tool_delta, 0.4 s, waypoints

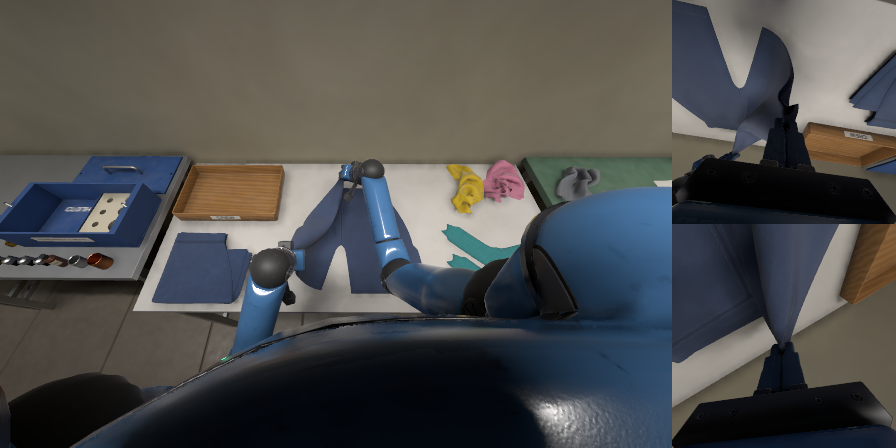R 32 677 606, -34 74 57, -91 -42 0, 6. L -124 613 247, 0 88 47, -100 0 0, 7. Base. Head -15 60. Camera 821, 0 87 50, 100 0 0

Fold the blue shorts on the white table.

R501503501500500500501 L500500500500500500501 B499498500 E498500
